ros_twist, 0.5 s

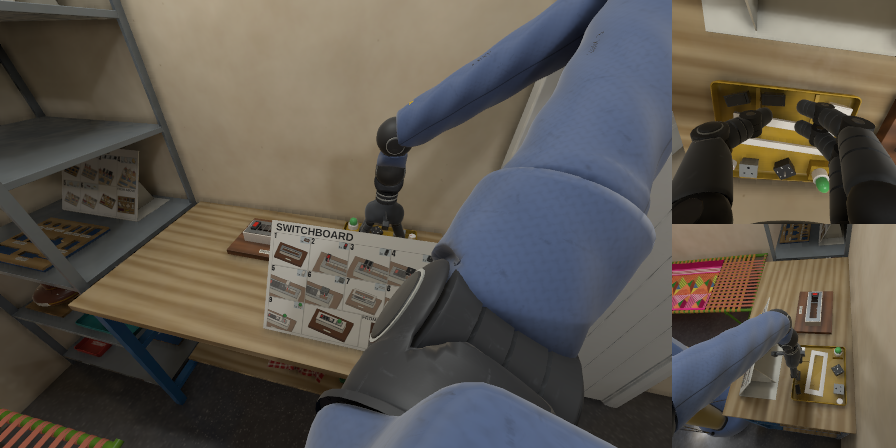R 315 -679 104, 1 0 -100, 93 37 1, 30, tips 0 -27 176, 15 26 178, -15 26 178. Head -58 36. Camera 97 -82 649, 44 -68 -59, -84 -54 0

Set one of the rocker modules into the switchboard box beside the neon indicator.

twist: {linear: {x: -0.030, y: -0.011, z: -0.038}, angular: {x: 0.00, y: 0.01, z: 0.00}}
gripper: {position: 0.030}
thumb: {thumb_x: 0.000, thumb_y: 0.000, thumb_z: 0.000}
index: {index_x: 0.000, index_y: 0.000, index_z: 0.000}
middle: {middle_x: 0.000, middle_y: 0.000, middle_z: 0.000}
head: {pan: 0.00, tilt: 0.00}
